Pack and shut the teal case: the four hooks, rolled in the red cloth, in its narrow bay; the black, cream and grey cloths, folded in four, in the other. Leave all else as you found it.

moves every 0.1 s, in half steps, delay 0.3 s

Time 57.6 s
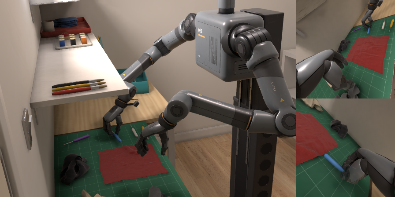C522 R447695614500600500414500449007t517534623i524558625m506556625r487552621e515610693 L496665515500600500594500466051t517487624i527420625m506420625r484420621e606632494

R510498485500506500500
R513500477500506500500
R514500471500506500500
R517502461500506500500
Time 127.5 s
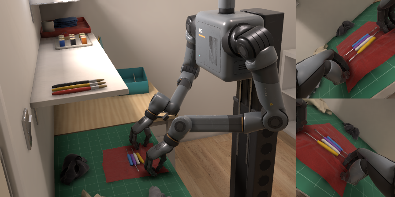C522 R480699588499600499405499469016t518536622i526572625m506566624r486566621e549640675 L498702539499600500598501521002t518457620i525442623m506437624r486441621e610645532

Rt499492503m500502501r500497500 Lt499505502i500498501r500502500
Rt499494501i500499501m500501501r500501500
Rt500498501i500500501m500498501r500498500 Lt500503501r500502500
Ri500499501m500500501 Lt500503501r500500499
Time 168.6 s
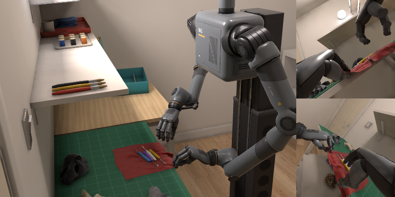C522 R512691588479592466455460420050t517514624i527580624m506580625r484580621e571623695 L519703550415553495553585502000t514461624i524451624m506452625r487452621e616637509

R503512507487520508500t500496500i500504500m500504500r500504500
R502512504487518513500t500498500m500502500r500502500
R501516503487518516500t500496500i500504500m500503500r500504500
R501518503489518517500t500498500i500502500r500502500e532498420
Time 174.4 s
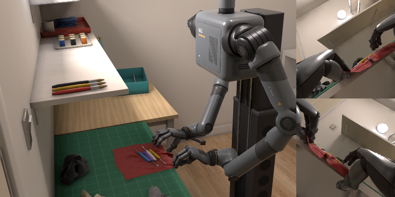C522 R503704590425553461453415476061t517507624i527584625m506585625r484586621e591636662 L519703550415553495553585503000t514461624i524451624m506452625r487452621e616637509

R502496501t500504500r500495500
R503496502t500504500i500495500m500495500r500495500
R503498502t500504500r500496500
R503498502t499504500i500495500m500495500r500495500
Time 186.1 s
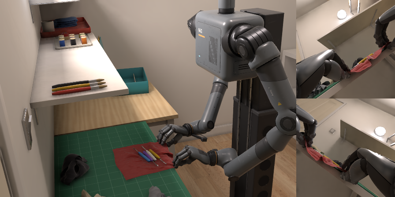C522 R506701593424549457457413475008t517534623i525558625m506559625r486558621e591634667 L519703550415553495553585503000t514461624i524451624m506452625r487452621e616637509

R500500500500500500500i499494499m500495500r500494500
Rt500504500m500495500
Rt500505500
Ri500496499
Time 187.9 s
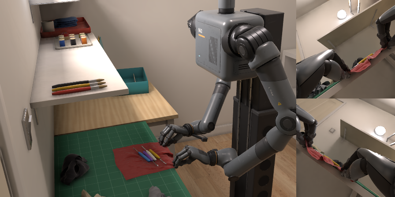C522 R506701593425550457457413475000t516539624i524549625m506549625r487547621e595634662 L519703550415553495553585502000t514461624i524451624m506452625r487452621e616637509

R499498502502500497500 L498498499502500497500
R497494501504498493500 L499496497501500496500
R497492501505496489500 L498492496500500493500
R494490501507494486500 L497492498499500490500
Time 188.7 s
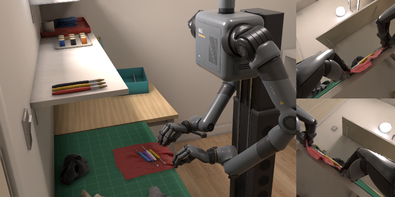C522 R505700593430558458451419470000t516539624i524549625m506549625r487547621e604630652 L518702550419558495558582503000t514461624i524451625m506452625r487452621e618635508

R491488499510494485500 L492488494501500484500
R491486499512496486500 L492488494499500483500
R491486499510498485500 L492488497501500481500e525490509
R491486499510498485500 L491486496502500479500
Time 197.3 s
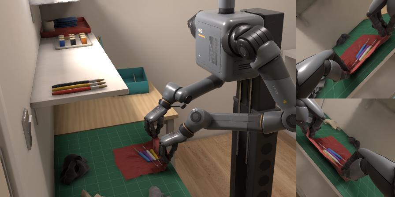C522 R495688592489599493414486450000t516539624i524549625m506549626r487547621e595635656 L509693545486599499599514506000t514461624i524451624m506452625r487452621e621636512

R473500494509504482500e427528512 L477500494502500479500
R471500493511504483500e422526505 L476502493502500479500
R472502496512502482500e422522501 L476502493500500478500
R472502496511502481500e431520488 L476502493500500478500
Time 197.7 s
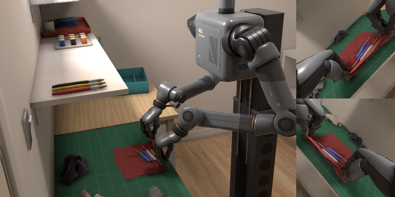C522 R491689591499600498413498451000t516539624i524550625m506549626r487547621e585640659 L505693544498600500600502506000t514461624i524451624m506452625r487452621e614638509

R473500494509504482500e441516477 L477502494502500479500
R476502493508504484500e441512484 L479504496501498481500
R476504493508502484500e439506490 L480504494499498483500
R476504496507502486500e443504488 L480504494501500484500
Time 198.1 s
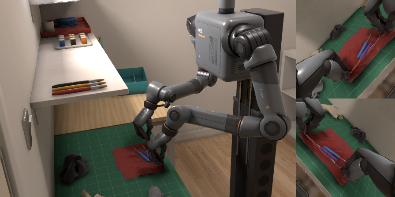C522 R485689589513599506413514454000t516539624i524550625m506549626r487547621e568645658 L500693543514599501599486507000t514461624i524451624m506452625r487452621e602641508

R475506498509502487500e451504484 L480506494501500484500
R476508496509500487500e455504477 L483508493501500484500
R476508493507500486500e454500479 L483508493501500484500
R477510494507502486500e450496485 L482508495501498484500
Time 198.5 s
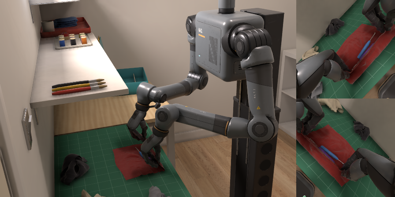C522 R480690588525596512414527457000t516539624i524550625m506550626r487547621e556647655 L496694542527596502596473507000t514461624i524451624m506452625r487452621e592643508

R476510496506502487500e449494490 L482508495501498484500
R478510497506502487500e453494490 L483508496500500486500
R479510496506502487500 L484508494499500487500
R482510495507502490500 L486508496501500488500
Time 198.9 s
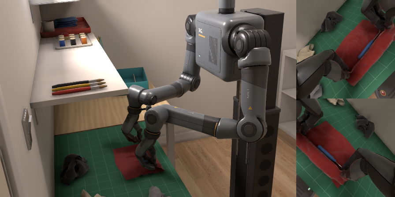C522 R476692586535592517417539459000t516539624i524550625m506550626r487547621e545647651 L493696540539592504592461508000t514461624i524451624m506452625r487452621e582643509

R483508496506500492500e467492488 L488508497502500489500
R485506497504500491500e466490497 L491506496501500491500
R487506498e471492500 L492506497500500493500
R490506501502502497500e479494503 L492504497499500494500
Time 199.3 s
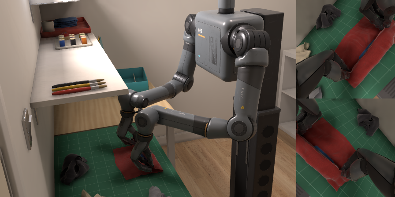C522 R472694585544588520421548462000t516539624i524550625m506550626r487547621e536646647 L490698540548588504587452508000t514461624i524451624m506452625r487452621e574643510

Re486496503 L497502498
hold
L503500499500500500500
hold
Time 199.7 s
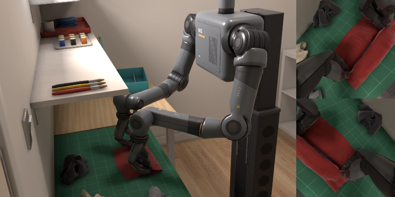C522 R469695585548585522423553464000t516539624i524550625m506550626r487547621e530644647 L488698539553585505585447508000t514461624i524451624m506452625r487452621e570642511

hold
R497502501501500498500 L497502498499500497500
R496504499503500495500 L493502496501500496500
R492504497504500493500 L491502496502498494500
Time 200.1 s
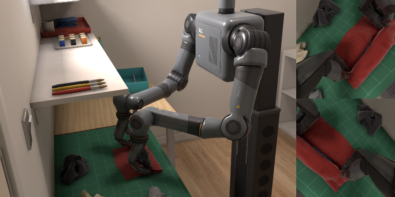C522 R469695585548585522423553464000t516539624i524550625m506550626r487547621e529644647 L488698539553585505584447508000t514461624i524451624m506451626r487452621e569642511

R491504496503502492500 L489504495501498491500
R488506497504502491500 L486502496501498488500
R488506497505502489500e469486489 L484502494501498488500
R488506497505502489500e466484494 L484502494501500488500
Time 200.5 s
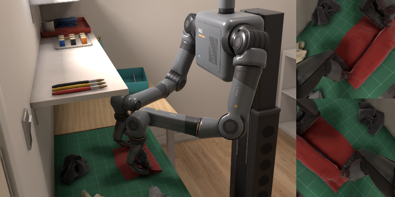C522 R468696584551582524425557465000t516539624i524550625m506550626r487547621e527643645 L487699539556582506582443508000t514461624i524451624m506451626r487452621e567642512

R488506497504502491500e468484491 L485502497501500488500
R488504497504502491500 L486502496501498491500
R491504496506502492500 L488502497501498491500
R493504496504500493500 L491502496500498493500
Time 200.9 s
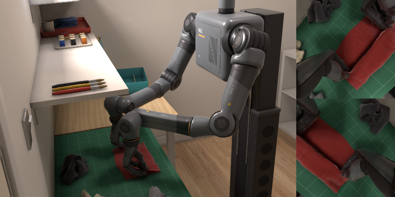C522 R466697583559577525430564469000t516539624i524550625m506550626r487547621e521641642 L483699538564577507576436508000t514461624i524451624m506451625r487452621e560640513

R494502498501500496500e482492498 L492502497502500494500
Re487494506
hold
R502500501500500500500
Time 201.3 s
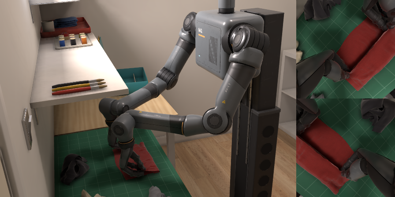C522 R464698582564572527434569471000t516539624i524550625m506550626r487547621e516638638 L481700537568573509572431509000t514461624i524451624m506451625r487452621e554638515

hold
R500500500
hold
hold
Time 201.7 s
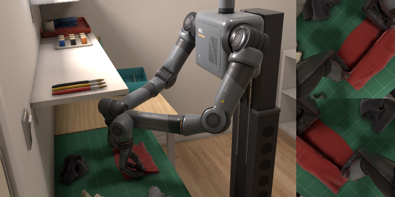C522 R464698582564572527434569471000t516539624i524550625m506550626r487547621e514637639 L481700537569572509571430508000t514461624i524451624m506451625r487452621e553637515

hold
Lm500507496
R500498500t503516494i499491496m500495496r500502500 L501498498t505482493i499508496m500504497r500498500
Rt502506498i500503501m500502498r499507500 Lt503493497i500497500m500497498r499494500
Rt501498500i501506500m500507499r499507500 Lt503501499i501493500m500492499r499490501
Rt501496500i501507500m500506499r499507500 Lt503504500i501493500m500493500r499493500
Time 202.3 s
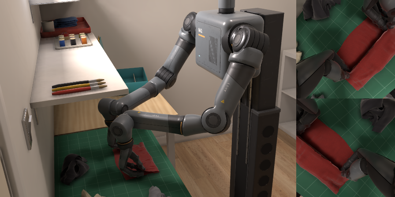C522 R464698582564572527434569471000t516539624i524550625m506550626r487547621e514637639 L481700537569572509571431509000t514461624i524451624m506451626r487452621e553637515

Rt500495500i501506499m500505500r500505500 Li501495500m500494500r500496500
Rt500497500i500504499m500502500 Lm500498500
Rt500499500i500501500 Lt500501500i500499500m500498500
Rt500498500i500501500m500502500r500503500 Lt500502500i500499500m500496501r500497500
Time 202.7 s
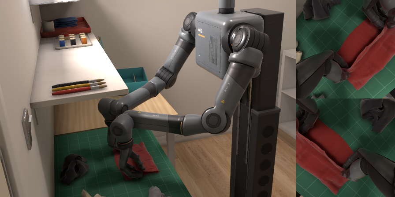C522 R464698582564572527434569471000t517539623i524555625m506555625r487554621e514637639 L481699537569572509571430509000t517461623i524445625m506444625r487444622e553637515

R500498500 L499498502i500499500m500495501
Rt500498500i500502500m500503500r500503500 Lt500502500i500498500m500495501
R498498499t500497500i500503500m500504500r500503500 L497498501t500503500i500497500m500493501r500497500
R498496499 L498496499t500502500i500498500r500498500
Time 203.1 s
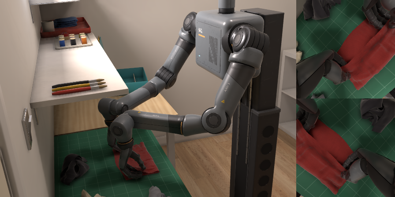C522 R464698582564572527434569471007t517535623i525559625m506558624r486559621e514637639 L481699537569572509571430509006t517465624i525441625m506443624r486441621e553637515

R498496499t500496500i500504500m500505500r500504500 L498496499t500504500i500496500m500491501r500496500
R498498499i500502500r500502500 L498498499t500502500i500498500m500494500r500498500
R494498498t500497500i500503500m500503500r500503500 L494498498t500503500i500497500m500493500r500497500
R489498498t500498500m500504501r500502500 L489500498t500502500
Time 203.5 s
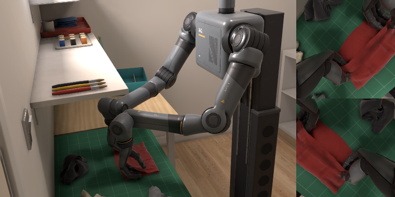C522 R464697582564572527434569471013t517532623i525562625m506562624r486562621e514637639 L481698537569572509571431509013t517467624i525439625m506437625r486438621e553637515

R483498496t500498500 L483500496t500503500i500498500m500494501r500498500
R479500496t500498500i500502500r500502500 L477500494i500498500m500494501r500498500
R477500494 L477500494t500502500
R477498494t500498500m500502500 L478500493t500502500i500498500r500498500
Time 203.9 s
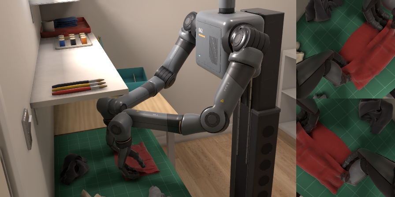C522 R462697582564572527434569471020t516529623i525565625m506565624r486565621e513636638 L479698537569572509571431509020t517471624i525436625m506434624r486435621e551637515

R481498497i500501500r500501500 L481500492
R484498499t500498500i500502500m500503500r500502500e486490500 L486498493i500498500m500494502
R491494499499500504500m500501500e492496512 L493494493499500504500t500501500i500499500
R497488501496500509500t500498500i500502500m500502500r500502500 L498488492498502511500t500502500i500499500r500499500
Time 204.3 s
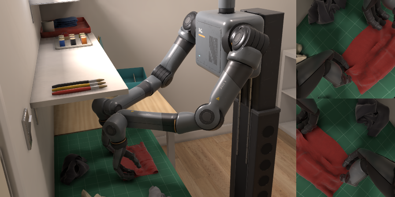C522 R457696581564572527434569471023t516527623i525566625m506567625r486567621e510634635 L474698535569572509571430508024t517473624i525434625m506432624r486433621e547634516

R502482501493498517500t500498500i500502500r500502500 L501482491498504518500i500499500
R502476501490498522500t500497500i500502500m500502500r500502500 L503476492499504523500m500502499r500498500
R503472499489498524500i500502500m500502500r500502500 L506470492497504527500i500499500m500504499
R503472499489496524500t501498500i500502500m500502500r500502500 L506470492498506528500t500501500i500498500m500503499
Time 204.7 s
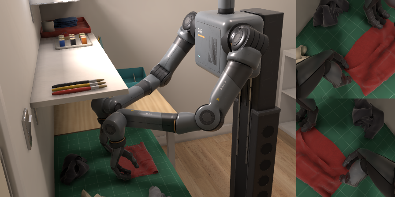C522 R455695581560576526431565470027t516525623i525569625m506569625r485569621e509633637 L473696533565576507575435508029t517474624i525432625m506427626r486432621e547634515

R503478499490496522500t501498500i500502500m500502500r500502500 L504476493499506523500
R503482502492498519500t500498500 L503482495499504519500t500501500i500499500
R502490501 L501488498499502512500
R500498500499500502500
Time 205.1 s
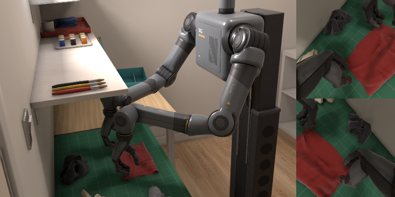C522 R455689580544587520421549463032t517523623i526571625m506571625r485571621e514637645 L473690531548587503587451506029t517475624i526430625m506430625r485430621e557638510

hold
R500500500500500500500
hold
Ri500501500
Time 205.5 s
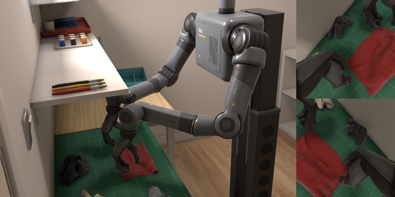C522 R455687580538591518418542461035t517521623i526572625m506572625r485572621e517638649 L473688531542591502591458505030t517476624i526430625m506430625r485430621e562639508

Rt512505501i501510501m500504501r500501500
Rt538523495i503532497m500517503r499511501
R498500499t551543480i506555484m500550498r497530501
Rt540559463i506552477m500566484r495556487
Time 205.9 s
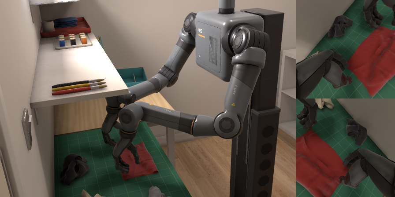C522 R456687581538591518418542461035t517521623i526573625m506572625r485572621e517638649 L473688531542591502590458505030t517476624i526430625m506430624r485430621e562639508

Rt505561456i504536477m500553480r494556478
Rt489542469m500527483r496538477
Rt487520486i501508492m500510491
Rt495505497m500508492r499506493
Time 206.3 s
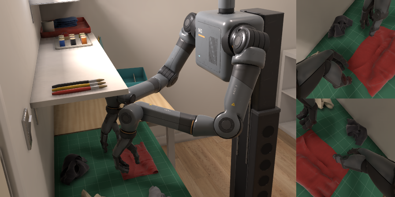C522 R455687580539591518418542461044t575571598i532630608m506631619r481617618e517638649 L473688531542591502590458505030t517476624i526430625m506430625r485430621e562639508

R502500501t495503498
R509500501499500504500i500501499r500503496 L504498493499504504500
R519502501496500509500r500503496 L509494487502508508500
R531502501495502511500r500502497 L516490480501510513500
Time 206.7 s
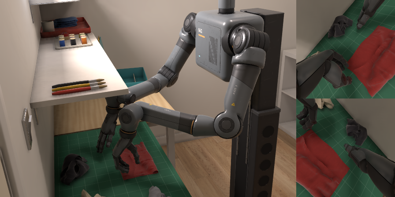C522 R455687580538591518418542461029t562601575i533642597m506651604r478642601e517638649 L473688531542591502590458505030t517476624i526430625m506430625r485430621e562639508

R538502501493502514500r500504496 L518488476502514516500
R542504502493502517500 L521486473504518519500
R545506501492502519500 L522486471504518519500e555492465
R548508501491502521500r500500499 L524488471504518519500
